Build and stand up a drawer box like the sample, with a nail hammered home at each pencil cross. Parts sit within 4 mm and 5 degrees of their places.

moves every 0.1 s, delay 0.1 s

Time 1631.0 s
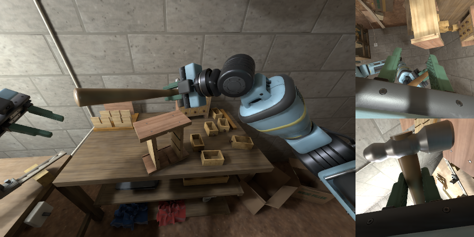C534 R489539349426545550516585449023e590559301 L407556319579560516500474597044e364572251 E496535

R529503510488510492500 L483508489486491506500e486481483
R528503509489509493500 L484507489487493506500e489483486
R524502508490508494500 L485507491488494505500e492486491
R520502507491506495500 L488505493490494504500e493488491
R515501506494505495500 L491504494493495504500e495490493
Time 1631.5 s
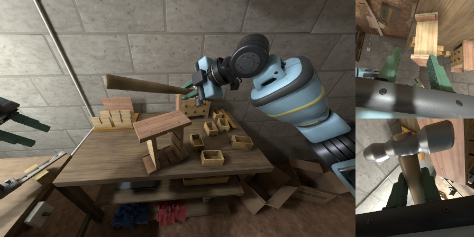C534 R503541353440563550517570431023e593552301 L399559314570570511487497599044e359564244 E496535

R508499503497503497500 L495502496496498502500e497493496
R503499500 Le499497499
L500500500500500500500
hold
L500500500
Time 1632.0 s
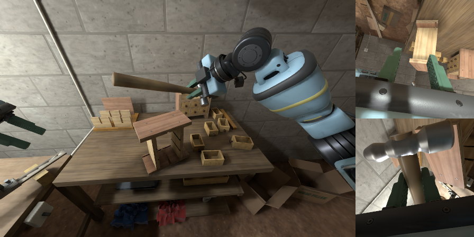C534 R505541354443566549517568428023e593551301 L397560313569572510485500599044e358562243 E496535

hold
R500498499
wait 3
B503498505
B512493518
B523486536
B534480551
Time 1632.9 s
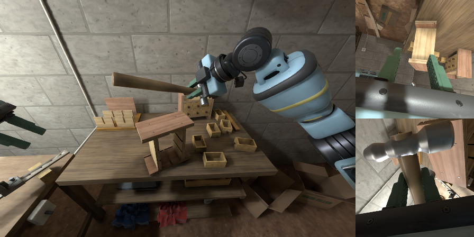C534 R505540354444566550517568429023e593551302 L397560313569572511485499599044e358562244 E496534

B539477559
B540477559
B534480551
B524485538
B512493520
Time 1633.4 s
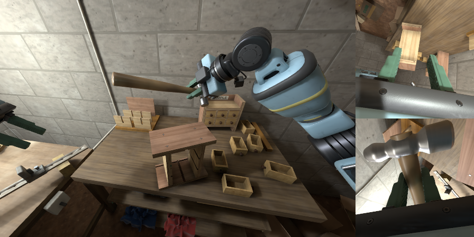C534 R505541354443566549517568428023e592551300 L397560313569572510485500599044e358562242 E496535

hold
hold
hold
hold
hold
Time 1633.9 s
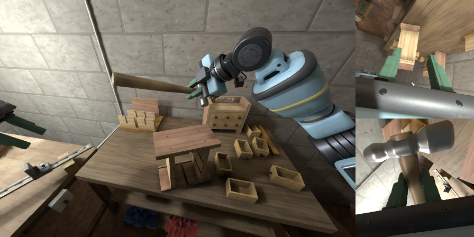C534 R505541354443566549517568428023e593551301 L397560313569572510485500599044e358562243 E496534

hold
R500498499
hold
hold
R500500500
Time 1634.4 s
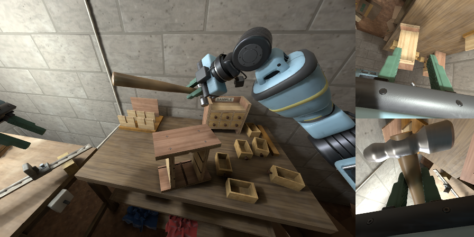C534 R505541354443566549517568428023e593551301 L397560313569572510485500599044e358562243 E496535

E488500
E461500
E428500
E403500
E394500
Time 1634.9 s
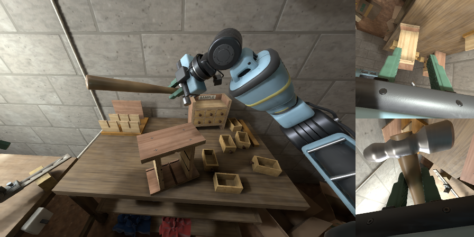C534 R476541353433566535533568434023e573551322 L381560287564572526462500593044e359562209 E482535

E406500
E436500
hold
hold
hold
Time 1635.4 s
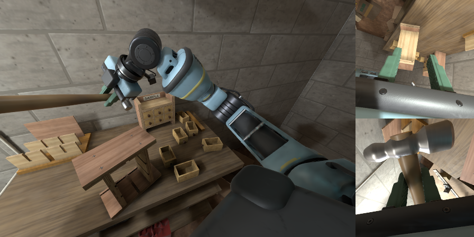C534 R436541339426566510553568449023e539551342 L369560245552572546434500575044e374562165 E463535

hold
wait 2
R505508505499502497500
R509519511497504494500
R514529517495507491500
R517535520494508489500
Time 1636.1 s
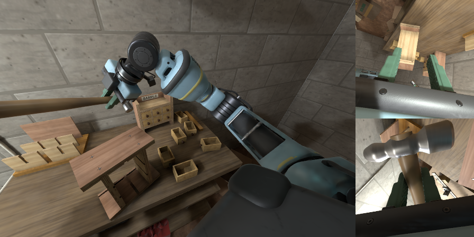C534 R438547342430571511555563445023e540553343 L369560245552572546433500574044e375562165 E462535

R519541523493509488500
R521544525493510487500
R521544525493510486500
R521543524493510486500
R521543524493510486500
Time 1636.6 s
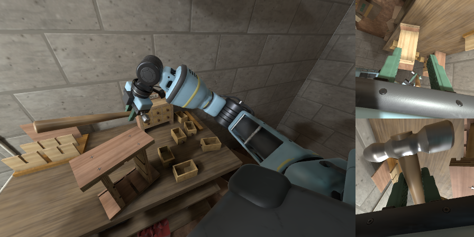C534 R449570355451587511556541428023e544558343 L369560245552572546433500574044e374562164 E462535

R522543524493510486500
R521542524493510486500
R521542523493510486500e496504499
R521542523493510486500e493503499
R521541523493510487500
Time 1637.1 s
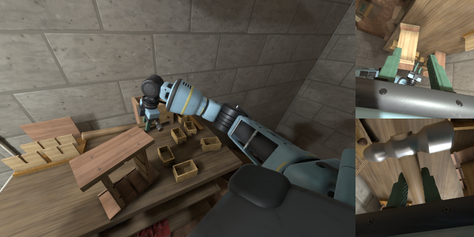C534 R460594368477597505549516414023e543562342 L369560245552572546433500574044e375562164 E462535

R518542519494508488500
R514542515496506490500
R509537509498504494500
R505532504
R501525501
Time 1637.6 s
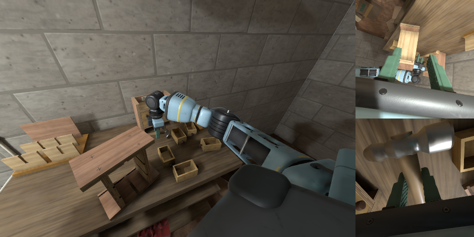C534 R467616376494600498539501408023e538568340 L369560245552572546433500574044e375562164 E462535

R500517499500500500500
R500508499
hold
hold
hold
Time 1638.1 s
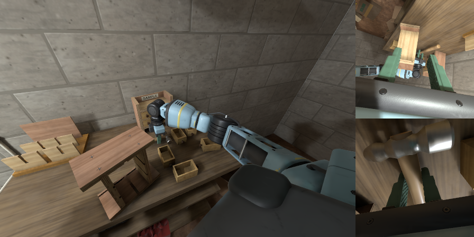C534 R467623376494600498539501408023e538571339 L369560245552572546433500574044e374562164 E462535

hold
hold
R499498500
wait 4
R501500500
R501502500
R500503500
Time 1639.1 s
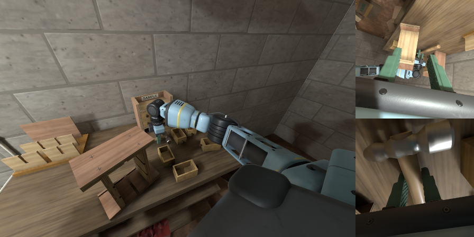C534 R467624376494600498539501408023e538571339 L369560245552572546433500574044e374562164 E462535

R500503500
R500503500
R501503500
R501503499
R501504499
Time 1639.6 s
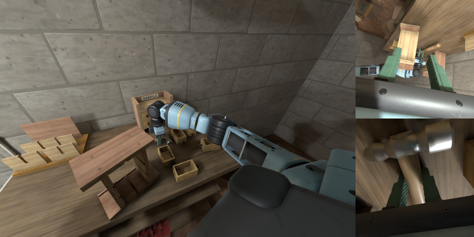C534 R467626377494600498539501408023e538572338 L369560245552572546433500574044e374562164 E462535

R500504500
R500500500
hold
hold
hold
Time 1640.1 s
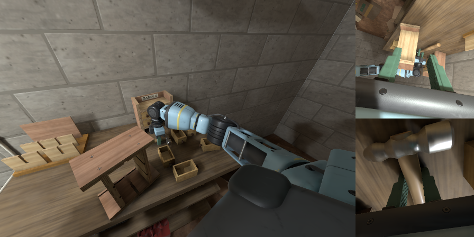C534 R467626377494600498539501408023e537572339 L369560245552572546433500574044e374562165 E462535

hold
hold
R500500500500500500517
hold
hold
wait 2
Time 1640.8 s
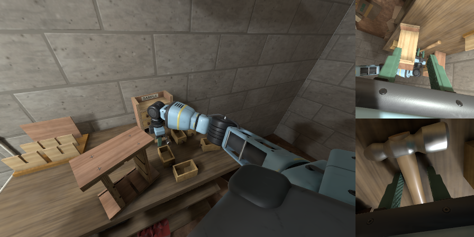C534 R467626377494600498539501408040e537572339 L369560245552572546433500574044e374562165 E462535

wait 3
R500501500
R500502500
hold
hold
E509500
E533500
E566500
E597500
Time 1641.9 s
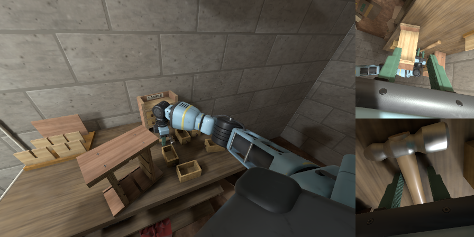C534 R484626379494600499528501404040e549572333 L371560259557572540442500582044e368562179 E469535

E615500
E613500
E593500
E558500
hold
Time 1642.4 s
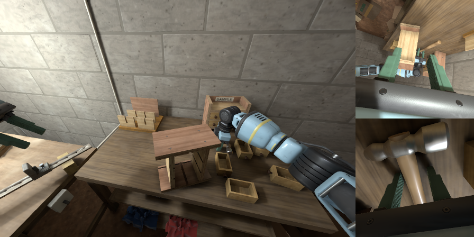C534 R561626365494600502476501403040e594572293 L403560319569572506492500600044e359562252 E499535

hold
hold
hold
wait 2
R501493500500500500504
R501482499
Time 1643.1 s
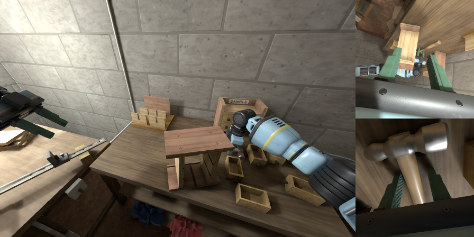C534 R566625362494600502472500404042e596572289 L406560322569572503495500600044e360562257 E501535

R501468500500501500500
R501461498499502501500
R497462495495504505500
R494468491491507510500
R492473490490509512500
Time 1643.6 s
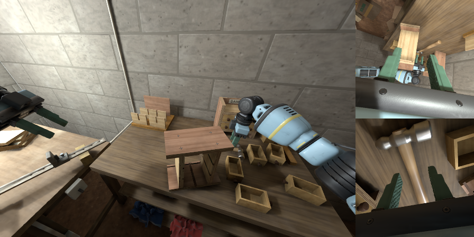C534 R565607360487599496467492406044e597565290 L406560322569572503495500600044e360562257 E501535

R492474490490510512500
R491474489489510513500
R491474489489510513500
R492474490489510512500e502491500
R492474490489510512500e506487499
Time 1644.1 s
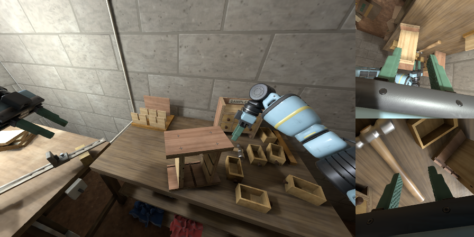C534 R560593354462591482455465418044e597561291 L406560322569572503495500600044e360562257 E501535

R493473490490510512500
R492473491490510513500
R492473491489510513500
R492474491489510512500
R492473491490509512500
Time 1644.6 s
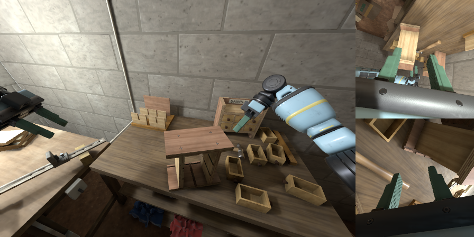C534 R556578349439575474452439436044e600559290 L406559322569572503495500600044e360562257 E501535

R492473491490509513500
R492475491489510513500
R491478490489510513500
R491483488490509513500
R490488486490509513500
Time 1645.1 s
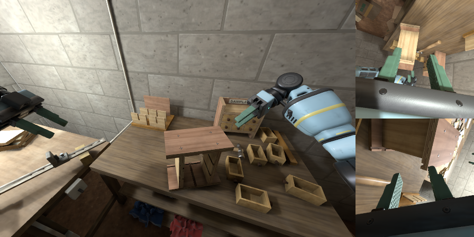C534 R552566343419553474460419458044e605564286 L406559322569572503495500600044e360562257 E501535

R490492486490510513500
R490493486490510513500
R491494485489509513500
R491494485490509513500
R490495485490509513500
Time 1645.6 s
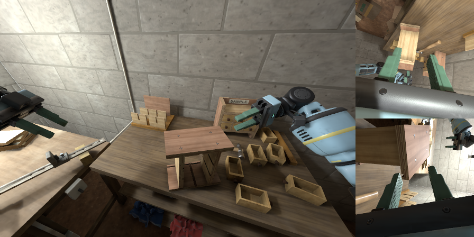C534 R547562335406528482475405481044e613576275 L406559322569572503495500600044e360562257 E501535

R491494486490509513500
R492494486490509513500
R492495487491509512500
R495497492494506508500
hold
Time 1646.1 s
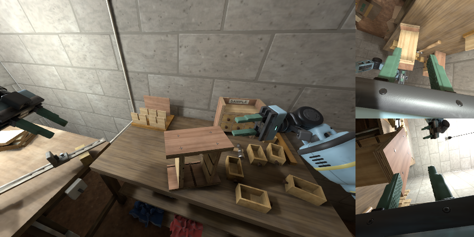C534 R542559329400506495494400500044e618585263 L406559322569572503495500600044e360562257 E501535

R500500500
hold
R499500499499500501500
R496498494496504506500
R493496489492508510500
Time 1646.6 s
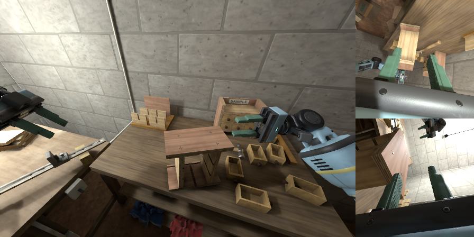C534 R542559328400501497498400503044e619587261 L406559322569572503495500600044e360562257 E501535

R493495486490509512500
R493494486490509513500
R492495487490510513500
R493495487490510513500e498521472
R494495486490509513500e495522472
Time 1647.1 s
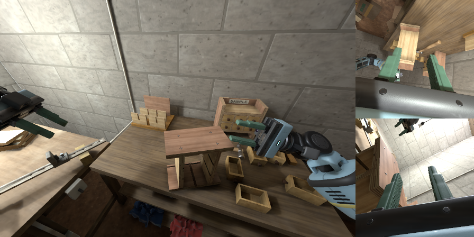C534 R538556320403480516523405520044e622595246 L406559322569572503495500600044e360562257 E501535

R493495486490509513500e493522473
R493495487490510513500e491521473
R494496487490510513500
R495495487490509513500
R494497487490509513500
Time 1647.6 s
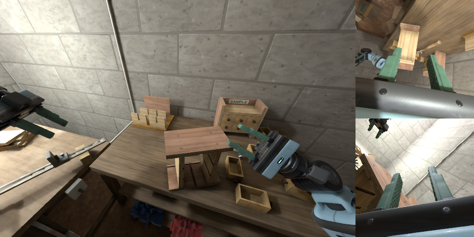C534 R534554313415463538549419531044e619605232 L406560322569572503495500600044e360562257 E501535

R495502489490509513500
R496510491490509513500
R496519493489510512500
R496526496489509512500
R497530497489509512500
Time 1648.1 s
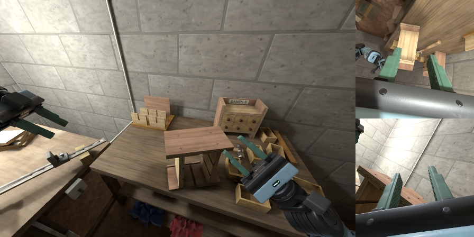C534 R532561309434455560572440534044e610614217 L406560322569572503495500600044e360562257 E501535

R498533498489509512500
R497533498488509511500
R498533498488509511500
R498533497489508512500
R497534497489509512500
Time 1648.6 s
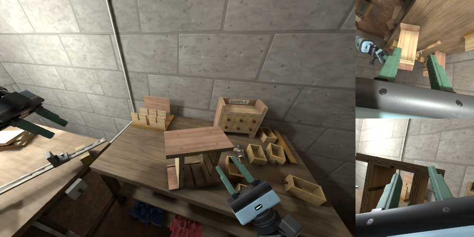C534 R531579308455458579588465531044e584624196 L406560322569572503495500600044e360562257 E501535

R497534498488509512500
R498534498488509512500
R498534497489508511500
R498527497491506509500
R499514499495503505500
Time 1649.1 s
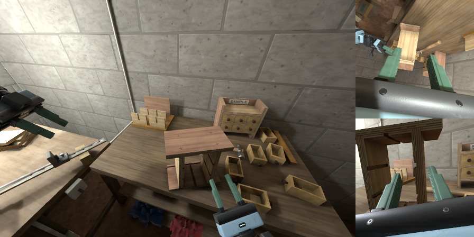C534 R530596306476468592597490522044e555622180 L406560322569572503495500600044e360562257 E501535

hold
hold
hold
hold
hold
R500500501 L499500501 B499499500
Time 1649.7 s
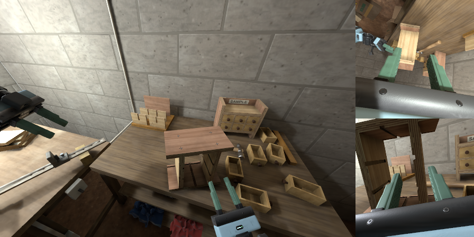C534 R530597306477469592597491521044e554622179 L406560322569572503495500600044e360562257 E501535

hold
hold
hold
L500500501
hold
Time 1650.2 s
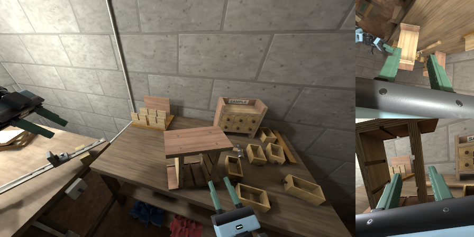C534 R530597307477469592597491521044e554622180 L406560323569572503495500600044e360562257 E501535

hold
hold
hold
Re505501501
hold
Re508501501
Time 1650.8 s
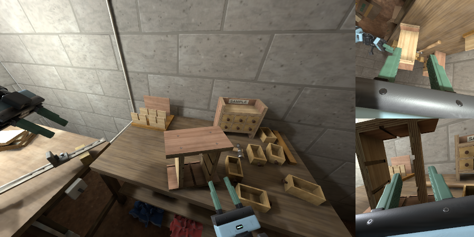C534 R530597307477469592597491521044e555622180 L406560323569572503495500600044e360562257 E501535

hold
R500502500
R500503500499501501500
R500502499
R500502499499501501500
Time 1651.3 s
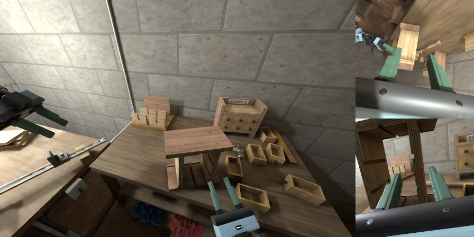C534 R530598306478470593598492520044e555622179 L406560323569572503495500600044e360562257 E501535

hold
hold
hold
hold
Re504501501
hold
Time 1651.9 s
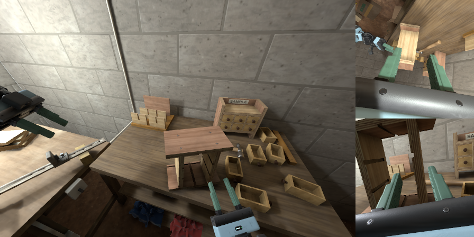C534 R530598306479470593598493520044e555622179 L406560323569572503495500600044e360562257 E501535

Re506501501
hold
Re505501501
hold
R499500500
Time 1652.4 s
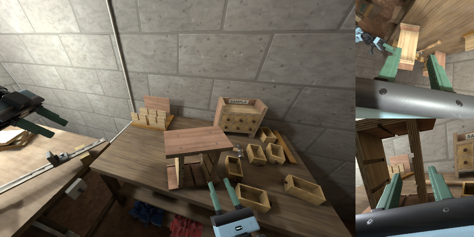C534 R530598306479470593598493520044e558622180 L406560323569572503495500600044e360562257 E501535

hold
hold
hold
B495501500
B483505500
B468510499
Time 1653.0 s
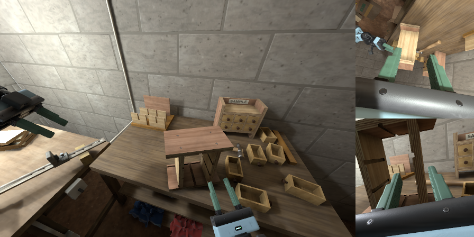C534 R530598306479470593598493520044e557622177 L406560323569572503495500600044e359562255 E501535

B456514499
B450515499
B453514500
B463511500
B477507499
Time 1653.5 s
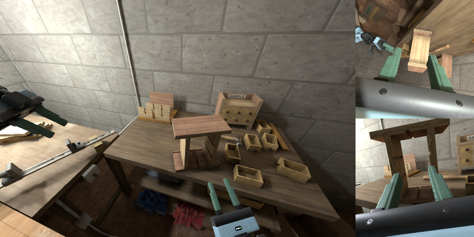C534 R530598307479470593598493520044e557622179 L406559323569572504495500600044e360562256 E501535

hold
hold
hold
hold
hold
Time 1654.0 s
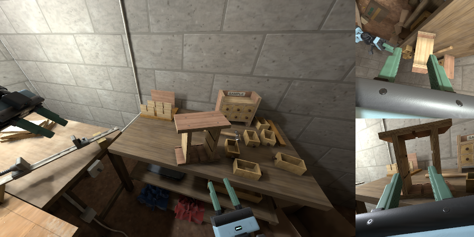C534 R530598306479470593598493520044e557622179 L406560323569572503495500600044e360562256 E501535

hold
hold
R499506510498499500500
R498511520496497500500
R502514531495498501500
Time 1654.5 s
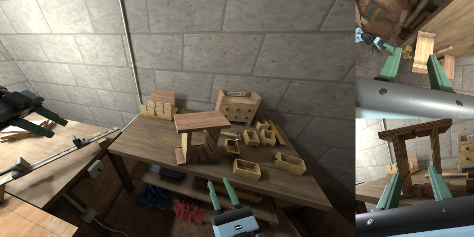C534 R530599309478472593598493521044e560624184 L406559323569572503495500600044e360562257 E501535

R507515539495500502500
R514510544497502502500
R519502544499504503500
R517496540500505503500e499507538
R512493534501504502500
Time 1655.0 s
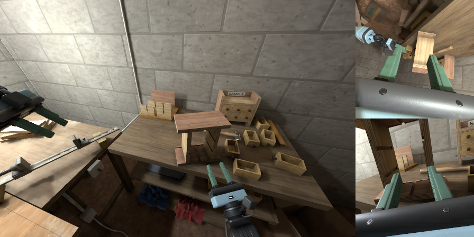C534 R536604330481475595598499519044e561630204 L406559323569572503495500600044e360562257 E501535

R507492530
R501494522500501501500
R498498510
R499499503
hold
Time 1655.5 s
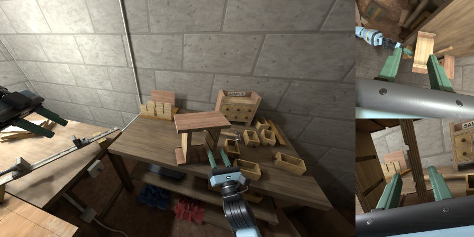C534 R537601342484474595599500516044e561631215 L406560323569572503495500600044e360562257 E501535

hold
R500497510501500500500
R499494521
R498492528501500500500
R496492529
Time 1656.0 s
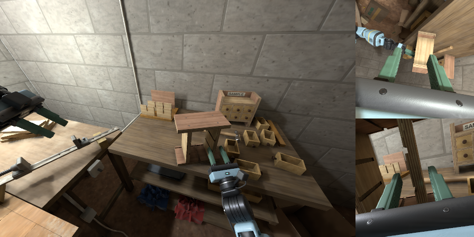C534 R537599348484473595599500516044e561631223 L406560323569572503495500600044e360562257 E501535

R496493525
R497495518
R499498509
hold
R500500500
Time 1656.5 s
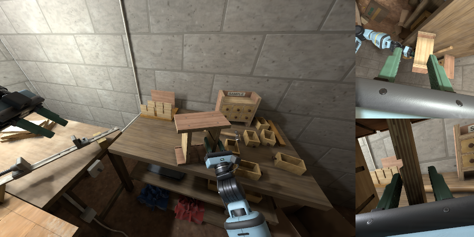C534 R536596357484473595599500516044e561630232 L406560323569572503495500600044e360562257 E501535

hold
R500500500500500500460
R500500500500500500460
R500500500500500500462
hold
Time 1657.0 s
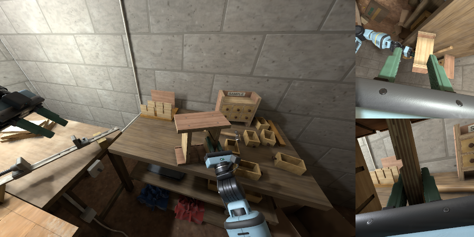C534 R536596357484473595599500516018e561630232 L406560323569572503495500600044e360562257 E501535

hold
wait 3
R500495500
R500489500
R500480500501500499500
R499473500502500499500
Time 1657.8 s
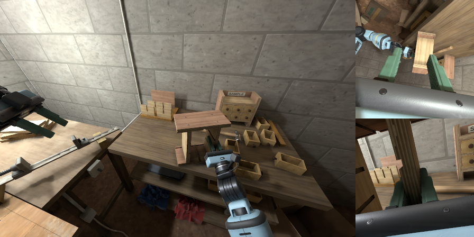C534 R536593357484475595599498516018e565629233 L406560323569572503495500600044e360562257 E501535

R496472501503502495500
R494474502504503490500
R493477503504504488500e513494518
R493478503504504487500e515493519
R493478503503504486500e512492519
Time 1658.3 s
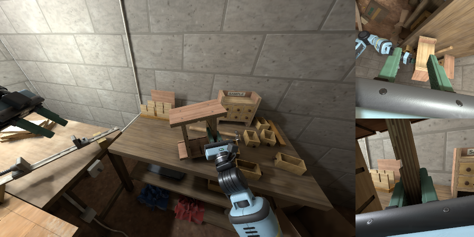C534 R533581359485474595597477509018e574626243 L406559323569572503495500600044e360562257 E501535

R493477503503504487500
R493478503504504487500
R493481503504504487500
R493483503504504486500
R493485503504504486500
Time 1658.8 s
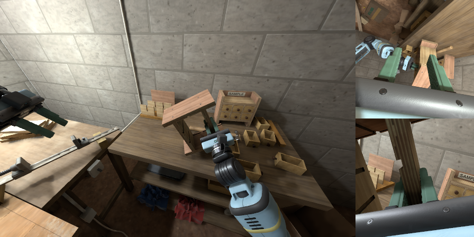C534 R529571360485473595586449500018e579620253 L406559323569572503495500600044e360562257 E501535

R493488503504504487500
R493490503503504487500
R493491503503504486500
R493490503504504486500
R493491503504504486500
